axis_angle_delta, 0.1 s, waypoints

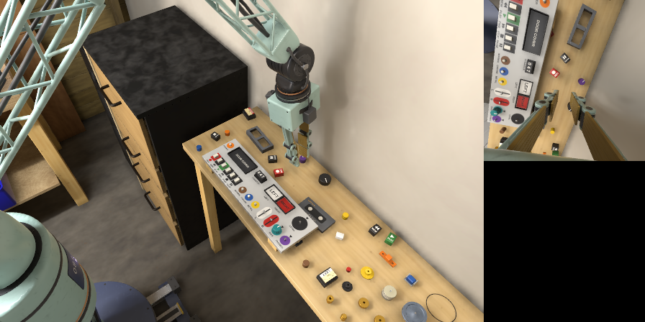R 846 -123 111, 11 -12 -99, 98 20 9, 33. Base. Camera 331 -625 947, 33 54 -78, 84 -55 -2

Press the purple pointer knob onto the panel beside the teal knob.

position: 4.9 3.7 -1.4; rotation: -0.20 0.03 0.98 30.8
